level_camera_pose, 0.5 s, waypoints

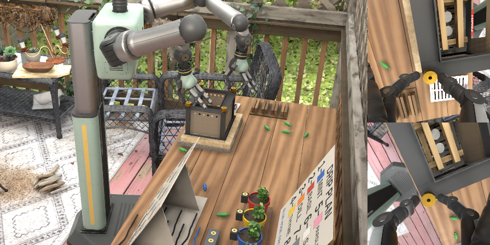R 36 911 1898, 13 99 10, 82 -5 -57, 31, tips 0 -25 144, 23 102 129, 0 23 147, -23 102 129. L 255 912 2065, -13 99 -10, -88 -7 48, 30, tips 0 25 144, 23 -101 131, 0 -23 146, -23 -102 129. Base. Camera 1113, 1 47 88, 100 -2 0
R509728725513599510582495443031t500500500i500500500m500500500r500500500 L564728766487599490412493548030t500500500i500500500m500500500r500500500 B500500500

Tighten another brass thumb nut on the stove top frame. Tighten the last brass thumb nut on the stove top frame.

R509729725513599509599487503007t500508500m500490499 L564729767487599490402486487006t500483494i500501501m500526490r500505503
